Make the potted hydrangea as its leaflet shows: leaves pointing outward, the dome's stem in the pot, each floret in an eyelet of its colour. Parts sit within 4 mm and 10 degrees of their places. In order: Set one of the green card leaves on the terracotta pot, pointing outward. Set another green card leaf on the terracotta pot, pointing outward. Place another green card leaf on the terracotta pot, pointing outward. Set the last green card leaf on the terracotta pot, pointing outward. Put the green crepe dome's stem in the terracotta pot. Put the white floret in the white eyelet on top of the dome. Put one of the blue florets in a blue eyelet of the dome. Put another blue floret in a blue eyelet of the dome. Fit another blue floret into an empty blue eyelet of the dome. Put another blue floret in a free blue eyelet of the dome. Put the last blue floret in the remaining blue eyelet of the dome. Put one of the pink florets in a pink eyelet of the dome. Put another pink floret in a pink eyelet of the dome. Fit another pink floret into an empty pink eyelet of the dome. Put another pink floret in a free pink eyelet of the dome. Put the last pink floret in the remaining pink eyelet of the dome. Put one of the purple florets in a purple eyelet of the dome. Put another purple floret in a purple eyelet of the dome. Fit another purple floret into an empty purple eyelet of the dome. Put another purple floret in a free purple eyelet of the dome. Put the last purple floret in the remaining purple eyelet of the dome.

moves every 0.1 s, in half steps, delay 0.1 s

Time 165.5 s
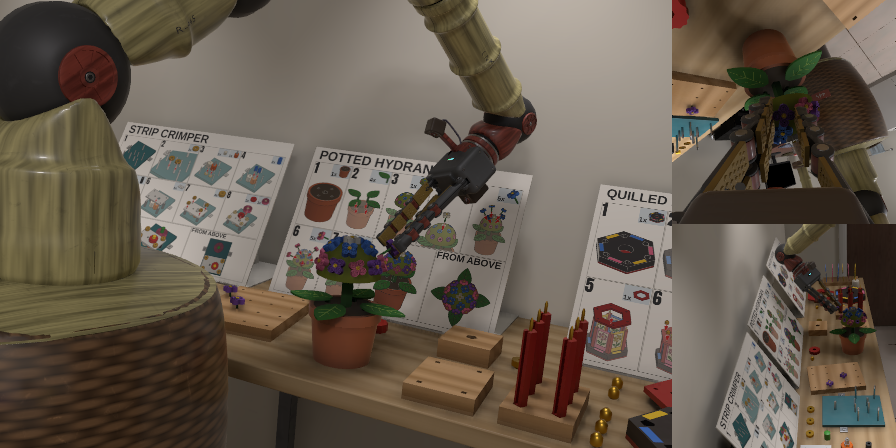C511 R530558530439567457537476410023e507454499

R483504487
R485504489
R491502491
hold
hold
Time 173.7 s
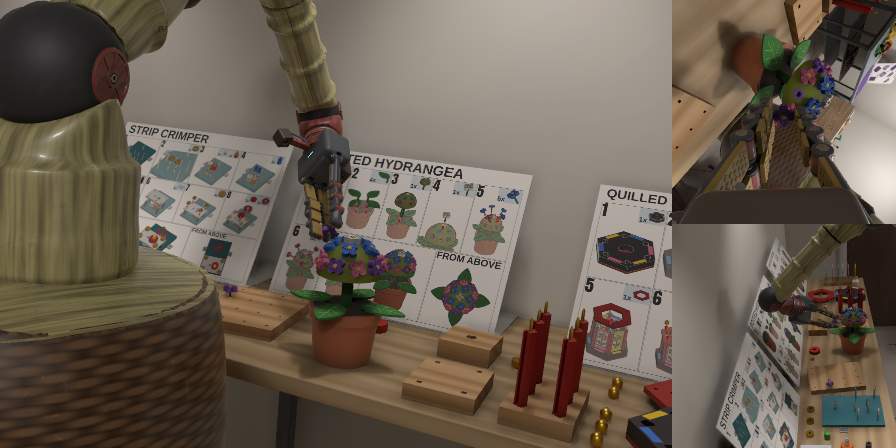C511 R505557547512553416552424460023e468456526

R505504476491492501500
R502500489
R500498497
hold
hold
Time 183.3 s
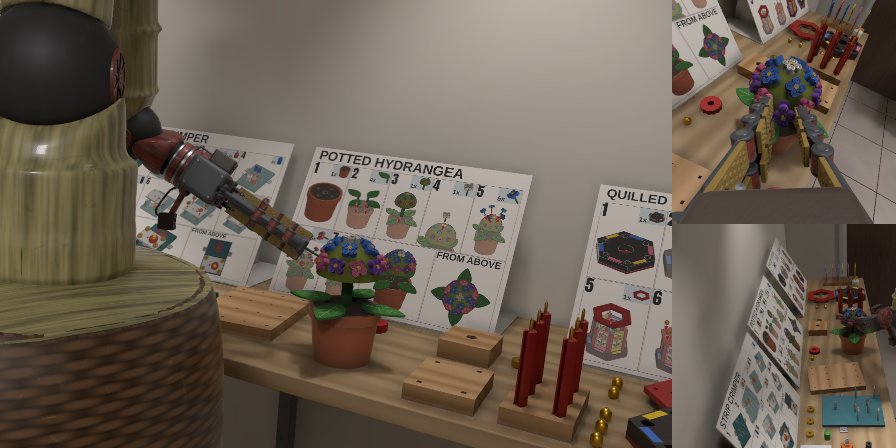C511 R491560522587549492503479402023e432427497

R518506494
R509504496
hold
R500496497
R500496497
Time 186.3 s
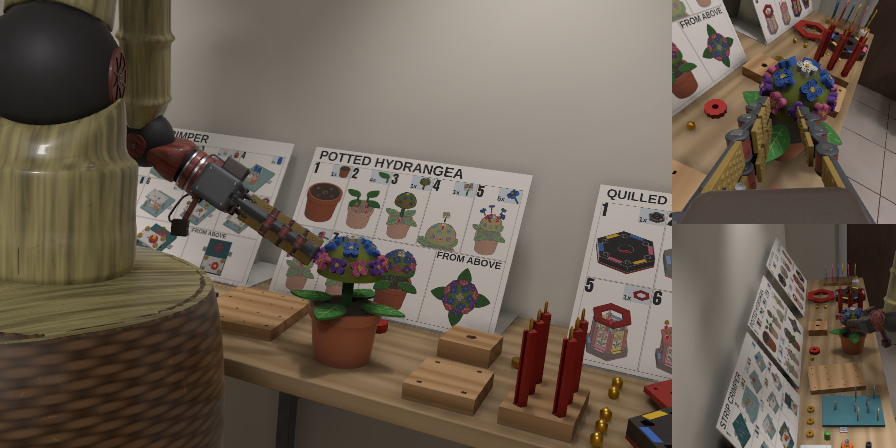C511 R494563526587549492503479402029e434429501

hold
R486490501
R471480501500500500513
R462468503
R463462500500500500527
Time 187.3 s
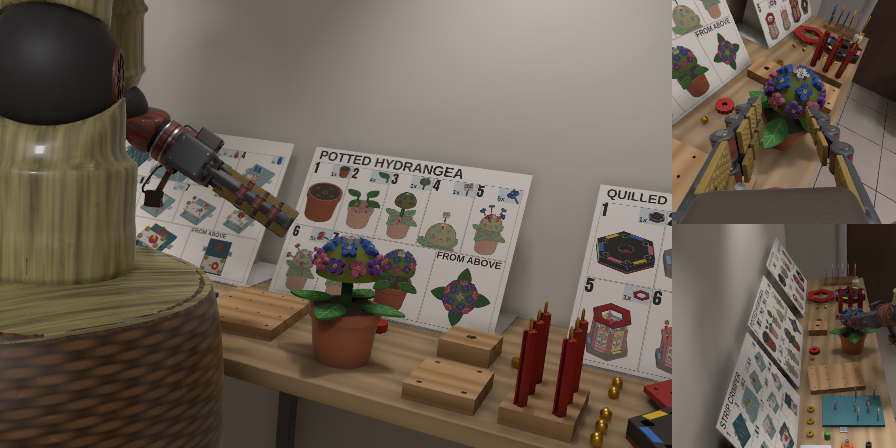C511 R484552527587549493504479402053e428421494

R484468499500500500536
R484468499
R486468498502500499533
R486468498
R484468499499500498529
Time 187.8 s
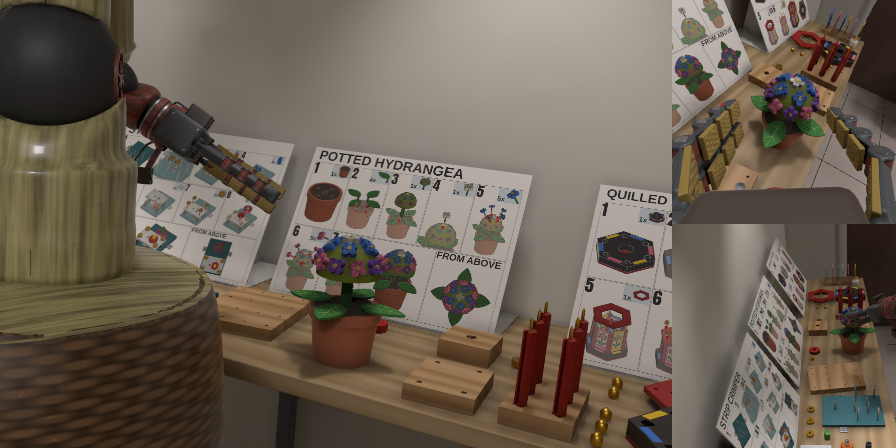C511 R480544528587549493503479402097e426416488

R486468501
R486470501500502500518
R489476498
R493482498
R496490498
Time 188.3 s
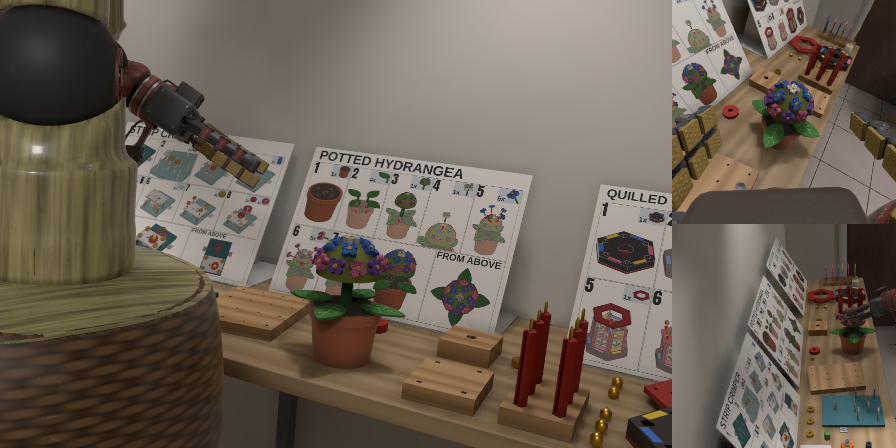C511 R476537528587549492503479402132e425412482

hold
hold
R500496497
hold
hold
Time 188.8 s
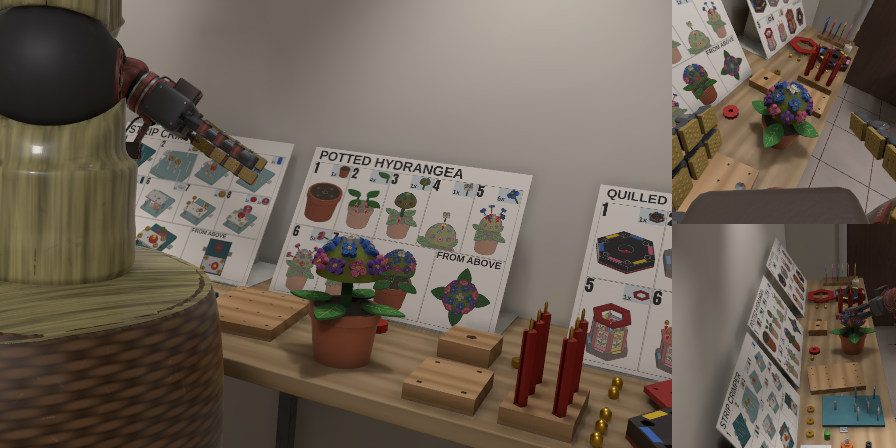C511 R476536528587549492503479402132e425412482

hold
hold
hold
hold
hold
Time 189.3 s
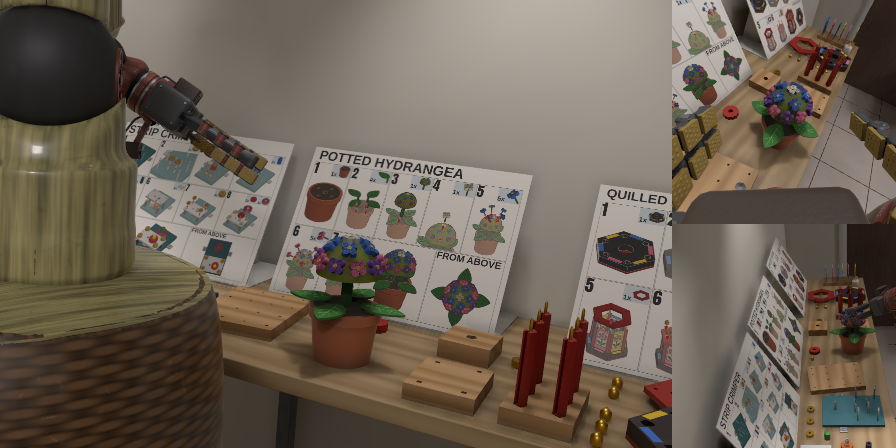C511 R476536528587549492503479402132e425412482

done
